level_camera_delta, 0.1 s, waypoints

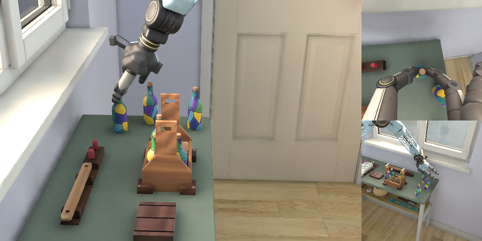R -176 546 1350, -48 86 13, 21 -4 98, 15, tips 0 -20 176, 30 124 157, 0 18 178, -30 124 157. Base. Camera 670, 0 42 91, 100 -1 0

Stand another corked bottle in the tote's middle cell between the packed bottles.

R500500500500498500486t500519491i500493506m500468483r500493506 B500500500
